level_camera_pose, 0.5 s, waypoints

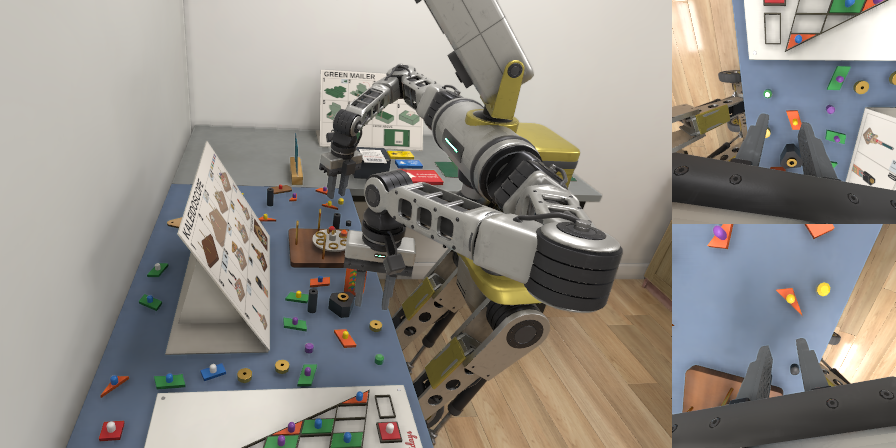R 54 600 1237, -5 100 6, 80 0 61, 29. L 109 524 667, 0 100 0, -99 0 10, 35. Base. Camera 675, 4 49 87, 100 -9 0
R513650559495600506580500561029 L527631417500600500401500510035 B500500500

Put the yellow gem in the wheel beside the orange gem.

R519656579500600500580500560029
